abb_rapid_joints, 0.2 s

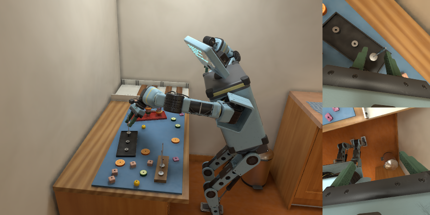R joints 88 119 -9 134 -37 115 -142, 157 -396 1195, 0 0 -100, 1 -100 0, 110. L joints 132 21 -113 87 -112 80 103, 650 171 993, 52 33 -79, 54 -84 0, 42. Torso joints 418. Base. Camera 338 1461 1761, 8 -89 -45, -99 -10 2
T_ROB_R: MoveAbsJ [88.0,118.7,-8.9,134.1,-36.6,115.5,-142.3], vmax, fine, tool0;
T_ROB_R: g_MoveTo 110.0;
T_ROB_L: MoveAbsJ [132.2,21.3,-113.5,87.3,-111.6,79.5,102.6], vmax, fine, tool0;
T_ROB_L: g_MoveTo 42.4;
Set_torso [418.2];
Set_base [0.0,0.0,0.0];

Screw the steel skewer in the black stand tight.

T_ROB_R: MoveAbsJ [87.9,118.8,-8.8,134.0,-36.6,115.5,-142.3], vmax, fine, tool0;
T_ROB_L: MoveAbsJ [130.3,17.6,-117.8,87.1,-116.7,81.3,112.8], vmax, fine, tool0;
Set_base [-0.1,0.0,0.0];
